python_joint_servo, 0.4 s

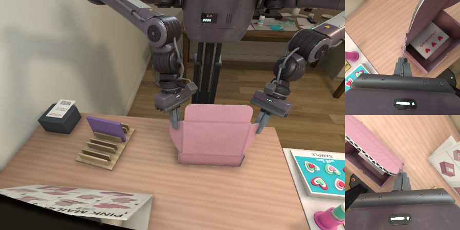R joints 109 37 -115 100 -60 2 -79, 554 -128 1035, 27 14 -95, 78 -61 13, 2. L joints 99 54 -111 114 -49 -13 -81, 525 146 1007, 41 -26 -88, -71 -69 -13, 2. Torso joints 805. Base. Camera 970 -85 1498, -70 -9 -71, -11 99 -2
right.servo_j([1.896, 0.650, -2.002, 1.754, -1.042, 0.034, -1.384])
right.gripper.move(0.002)
left.servo_j([1.732, 0.938, -1.932, 1.992, -0.860, -0.231, -1.421])
left.gripper.move(0.002)
torso.move(0.805)
base.move(0.000, 0.000, 0.000)

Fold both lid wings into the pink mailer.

right.servo_j([1.860, 0.670, -1.968, 1.859, -1.050, -0.161, -1.026])
right.gripper.move(0.003)
left.servo_j([1.688, 0.892, -1.950, 2.085, -0.831, -0.514, -1.098])
left.gripper.move(0.003)
